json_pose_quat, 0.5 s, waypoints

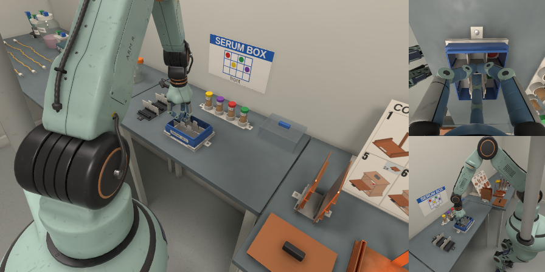R 371 275 64, 2 -1 -100, 94 -35 2, 2, tips 0 -8 146, 7 3 146, -10 6 146. Base. Camera -40 -302 601, 51 55 -67, 75 -66 3
{"arm": {"position": [0.371, 0.275, 0.064], "rotation": [0.007, 0.821, 0.571, 0.005], "gripper": 0.002, "thumb": [0.000, -0.008, 0.146], "index": [0.007, 0.003, 0.146], "middle": [-0.010, 0.006, 0.146]}, "base": [0.000, 0.000, 0.000]}

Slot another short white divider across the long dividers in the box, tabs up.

{"arm": {"position": [0.369, 0.291, 0.090], "rotation": [0.007, 0.783, 0.622, 0.006], "gripper": 0.018, "thumb": [0.000, -0.016, 0.146], "index": [0.015, 0.008, 0.147], "middle": [-0.015, 0.009, 0.146]}}
